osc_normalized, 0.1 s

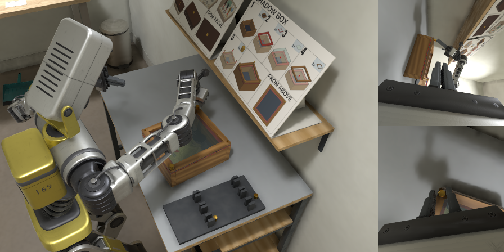R 600 109 938, 36 20 -91, 48 -88 0, 24. L 382 371 964, 64 -77 -3, 2 -3 100, 4. Base. Camera -44 -795 1945, 39 58 -72, 83 -55 0

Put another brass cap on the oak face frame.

[-0.007, -0.020, 0.029, -0.003, -0.006, -0.028, 0.57, 0.000, 0.000, 0.000, 0.000, 0.000, 0.000, 0.87, 0.000, 0.000, 0.000]
